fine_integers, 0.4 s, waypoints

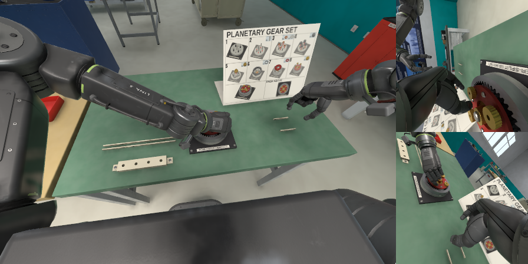R 352 -341 182, 1 0 -100, 82 58 1, 25, tips 12 13 105, 12 66 106, 5 36 62, -9 33 55, -18 33 50. L 398 -124 94, 66 -25 -70, 35 94 -1, 18, tips 13 -18 104, 12 -60 106, 6 -37 62, -9 -34 55, -18 -33 50. Base. Head -7 57. Camera 122 -10 481, 54 -6 -84, -12 -99 0
35167,-34070,18166,14437,27832,61,2503,1247,1337,10460,1241,6582,10571,505,3619,6206,-866,3349,5526,-1813,3287,5017,39777,-12437,9413,4201,23220,-1819,1816,1256,-1772,10441,1227,-6044,10574,571,-3652,6190,-861,-3425,5525,-1778,-3312,5008,0,0,0,-1166,9932

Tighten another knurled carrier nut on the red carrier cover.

35178,-34080,18161,14441,27833,50,2513,1259,1341,10460,1237,6592,10572,476,3681,6171,-872,3349,5525,-1790,3288,5028,44857,-12509,10253,-702,23510,259,1795,1275,-1708,10440,1215,-6015,10572,569,-3655,6203,-868,-3425,5467,-1817,-3319,4949,-3,0,2,-1166,9933
